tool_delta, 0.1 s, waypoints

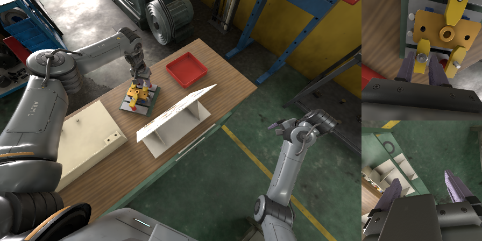R 475 651 168, 0 100 0, 36 0 -93, 94. L -210 678 498, 0 100 0, -97 0 26, 33. Base. Camera 777, 0 93 36, 100 0 0

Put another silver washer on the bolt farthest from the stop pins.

R500500500500500499500 L519520481500500500500 B500500500
